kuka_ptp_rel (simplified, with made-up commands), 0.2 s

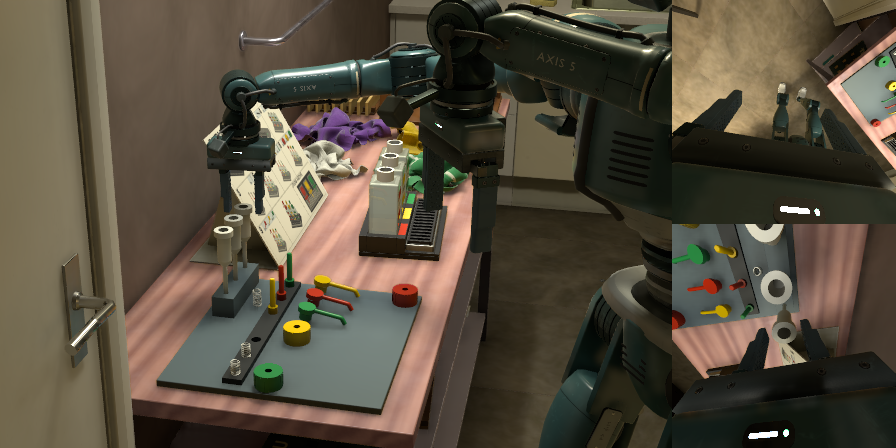R joints 62 64 -61 58 -102 87 -71, 479 -565 169, -1 0 -100, 89 -46 -1, 45. L joints 126 44 -104 98 117 -98 53, 437 202 438, 0 0 -100, 0 -100 0, 110. Torso joints 463. Base. Camera 909 1178 884, -30 -87 -39, -95 33 0

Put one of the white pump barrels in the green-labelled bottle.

R: PTP_REL {A1 -0.22, A2 0.33, A3 0.09, A4 0.59, A5 0.06, A6 -0.43, A7 0.29}
R: GRIP(29.3)
